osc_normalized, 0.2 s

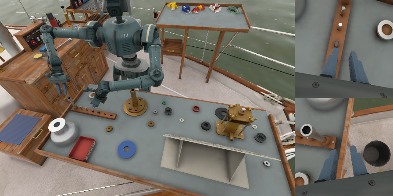R 476 -296 1010, 51 19 -84, 35 -94 0, 25. L 493 -52 982, -1 -55 -83, -100 0 1, 22. Base. Camera 998 475 1724, -63 -21 -75, -26 96 -5

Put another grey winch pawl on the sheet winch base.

[0.003, -0.012, 0.001, 0.000, -0.002, -0.014, 0.54, 0.063, -0.132, -0.077, 0.000, 0.000, 0.000, 0.60, 0.000, 0.000, 0.000]
